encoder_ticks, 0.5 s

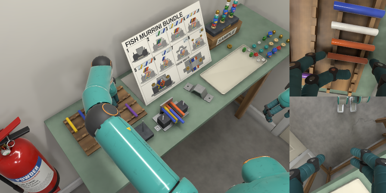R joints 87 64 -60 124 99 -95 -10, 362 -158 166, 0 0 -100, 0 100 0, 50, tips 0 -34 146, 12 33 147, -12 33 147. L joints 94 62 -110 52 -59 68 42, 570 442 33, -1 -1 -100, 77 64 -2, 64, tips 0 73 145, 12 -31 147, -12 15 123. Torso joints 479. Base. Camera -33 358 933, 57 -6 -82, -11 -99 0
3042,2777,1364,3459,3172,963,1930,50,0,-34,146,12,33,147,-12,33,147,3116,2748,794,2643,1378,2822,2521,64,0,73,145,12,-31,147,-12,15,123,479,0,0,2048

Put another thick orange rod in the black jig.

3042,2777,1364,3459,3172,963,1930,50,0,-34,146,12,33,147,-12,33,147,3116,2748,793,2644,1378,2822,2521,53,0,65,145,12,-24,147,-12,15,123,479,0,0,2048
